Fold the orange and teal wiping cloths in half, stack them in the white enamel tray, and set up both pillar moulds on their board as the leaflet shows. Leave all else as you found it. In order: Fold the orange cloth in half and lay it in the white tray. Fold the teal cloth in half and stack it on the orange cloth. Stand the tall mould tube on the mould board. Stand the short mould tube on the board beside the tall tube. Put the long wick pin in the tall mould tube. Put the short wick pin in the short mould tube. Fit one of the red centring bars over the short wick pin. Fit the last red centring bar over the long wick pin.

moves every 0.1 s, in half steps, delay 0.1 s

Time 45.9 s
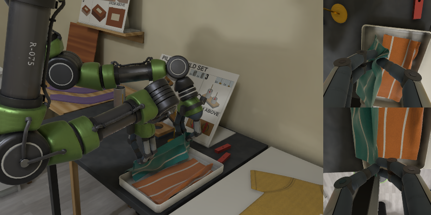C523 R493624444501599511570507429000t500496642i512507644m488508644e436575373 L529624478498599513570511430000t500507643i512492645m488492645e431567477

R538542459503500500500 L538542459
R538540459 L538538459503500500500
R538540459501500498500 L537538460
R537538460 L537536460
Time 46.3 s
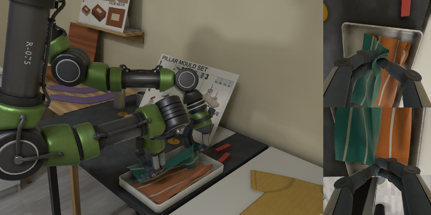C523 R499631437501599513570509429000t500496642i512507644m488508644e435575377 L536631471498599515570512430000t500507643i512492645m488492645e438563474

R534536463 L533534462
R528530468 L529528467i500508497
R517520478t500502499i500498499m500497499 L517518478t500497498i500502498m500503498
Rt500491502i500507501m500506501 L509510489t500510502i500491501m500491501
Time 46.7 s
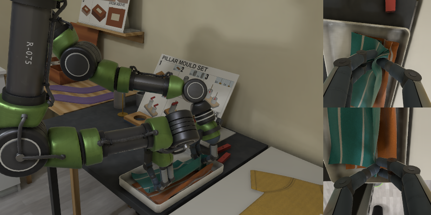C523 R505636431501599513570509429000t500496642i512507644m488508644e436576380 L541636466498599515570512430000t500507642i512492645m488492645e446557472

Rt500484503i500513502m500512502 Lt500519503i500483501m500483501
Rt500484503i500513502m500513502 Lt500520503i500483502m500483502
Rt500490502m500508501 Lt500512502m500489501
Ri500503501 Lt500505500
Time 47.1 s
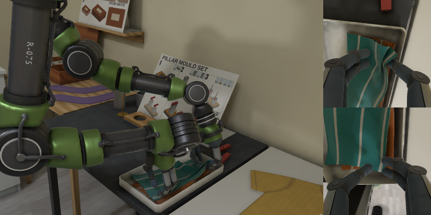C523 R505636431501599513570508429022t500480645i512519646m488519646e436576380 L541637465499599515570512430033t500526645i512476646m488476647e446557472

hold
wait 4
L496498502
R496500502 L495498503
hold
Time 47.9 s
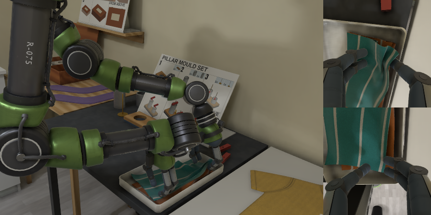C523 R505636431501599513570508429024t500479645i512520647m488520646e436576380 L541637465499599515570512430036t500527645i512474647m488474647e446557472

hold
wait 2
R499492502 L497500500501500498500t500499500i500501500m500502500
R497486500 L497504500t500495499i500504499m500505499
R498476499 L497506500t500496500i500504500m500504500
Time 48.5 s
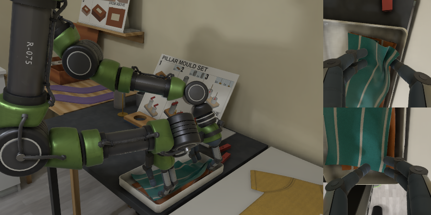C523 R505636431501599513570508429024t500479645i512520647m488520646e436576380 L541637465499599515570512430035t500527645i512474647m488475647e446557472

R495470496 L497506500t500496499i500504499m500503499
R497464495 L498504499t500499500i500502500m500502500
R496460492 L500502497t500499500
R497458488 L501500496t500495499i500504499m500505499
